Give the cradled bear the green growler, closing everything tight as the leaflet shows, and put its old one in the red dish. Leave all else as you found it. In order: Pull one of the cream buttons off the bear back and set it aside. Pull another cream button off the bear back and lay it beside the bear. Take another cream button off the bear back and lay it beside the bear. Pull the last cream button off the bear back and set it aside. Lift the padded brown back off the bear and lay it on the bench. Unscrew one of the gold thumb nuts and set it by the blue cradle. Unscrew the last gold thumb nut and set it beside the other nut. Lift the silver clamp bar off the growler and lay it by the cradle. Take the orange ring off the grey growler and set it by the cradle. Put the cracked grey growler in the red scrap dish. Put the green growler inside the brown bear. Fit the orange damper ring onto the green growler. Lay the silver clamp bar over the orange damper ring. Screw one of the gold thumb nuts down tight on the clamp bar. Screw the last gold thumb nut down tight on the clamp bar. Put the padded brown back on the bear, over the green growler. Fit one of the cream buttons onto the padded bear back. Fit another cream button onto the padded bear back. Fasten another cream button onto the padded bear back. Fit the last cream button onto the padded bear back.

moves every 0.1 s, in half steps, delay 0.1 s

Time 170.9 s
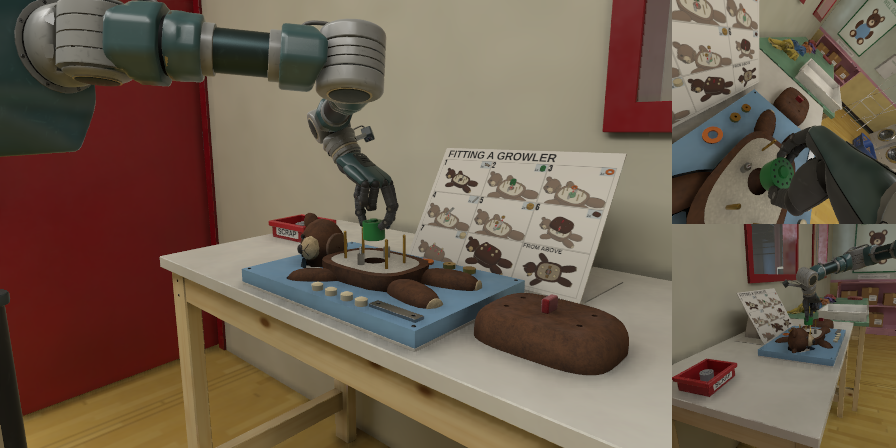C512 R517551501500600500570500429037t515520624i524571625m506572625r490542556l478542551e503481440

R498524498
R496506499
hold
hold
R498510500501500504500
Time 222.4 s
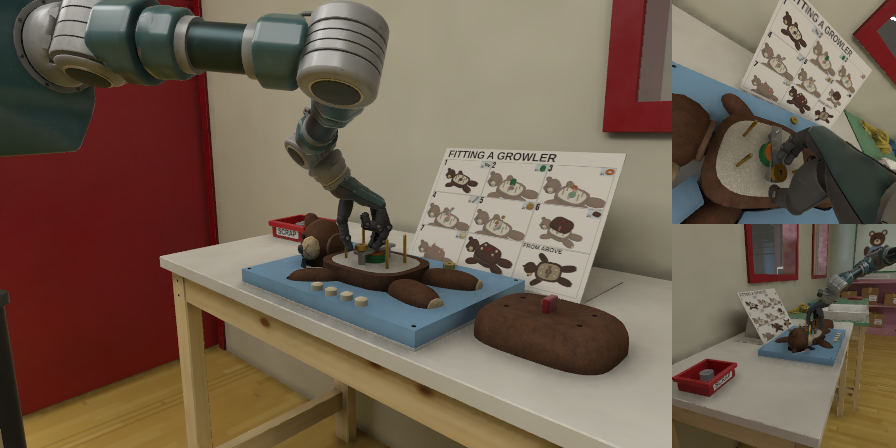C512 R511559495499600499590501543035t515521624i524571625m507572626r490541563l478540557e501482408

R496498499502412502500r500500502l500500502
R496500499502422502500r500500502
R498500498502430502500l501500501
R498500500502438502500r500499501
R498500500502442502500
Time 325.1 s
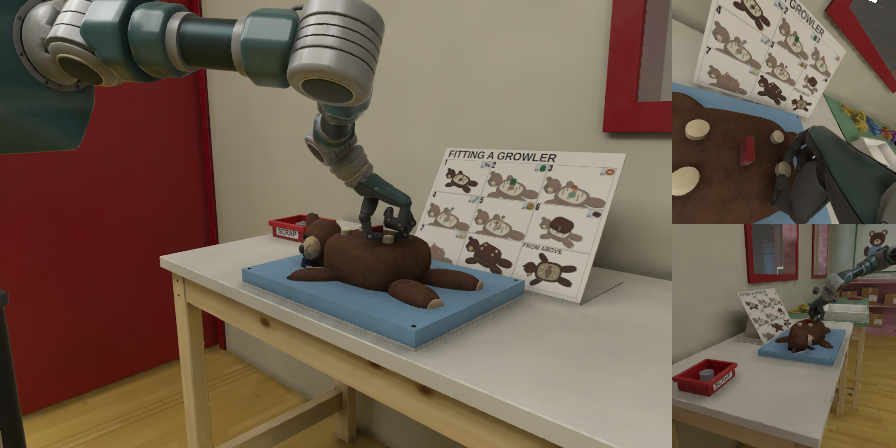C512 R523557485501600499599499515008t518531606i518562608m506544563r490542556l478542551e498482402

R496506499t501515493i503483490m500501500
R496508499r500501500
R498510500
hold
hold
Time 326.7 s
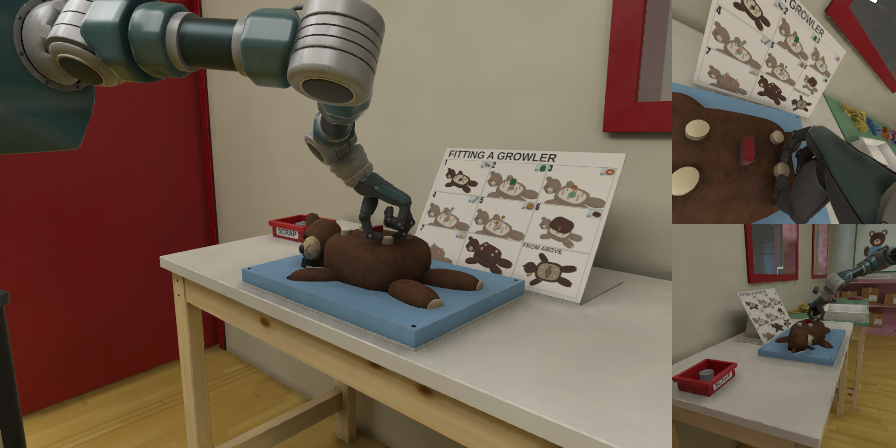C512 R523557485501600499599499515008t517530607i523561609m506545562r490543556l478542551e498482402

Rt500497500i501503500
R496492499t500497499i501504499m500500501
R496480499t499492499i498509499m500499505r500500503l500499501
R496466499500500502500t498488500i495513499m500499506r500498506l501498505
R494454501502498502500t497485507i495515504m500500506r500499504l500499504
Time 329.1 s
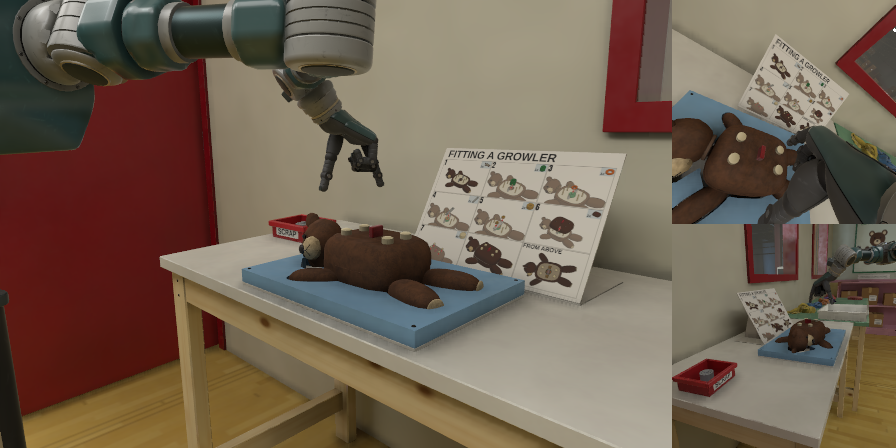C512 R507529491499600500591500542072t515488623i515605624m506543574r490540566l479539560e497476397

hold
hold
hold
hold
hold
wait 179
done
